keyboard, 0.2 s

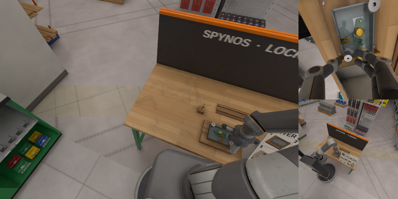R 481 808 220, 15 99 -2, 60 -8 80, 36, tips 0 -31 176, 30 28 178, 0 29 178, -30 123 159. Base. Head 17 58. Camera 1735, 0 84 54, 100 0 0

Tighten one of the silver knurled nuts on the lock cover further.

> r8
